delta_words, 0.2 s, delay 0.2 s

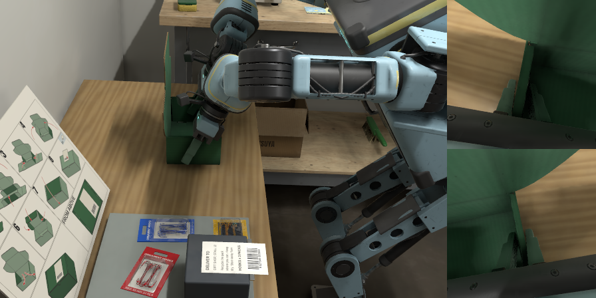R -56 680 1281, -47 88 9, -4 -13 99, 16. L -58 706 1068, -45 87 -18, -3 19 98, 21. Base. Camera 1450, 3 54 84, 100 -5 0

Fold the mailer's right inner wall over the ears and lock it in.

R left 3 down 8 away 2 tipaway 1 cw 1 close 4 L left 2 down 11 near 1 tipnear 1 cw 1 tipleft 1 close 4 B500500500
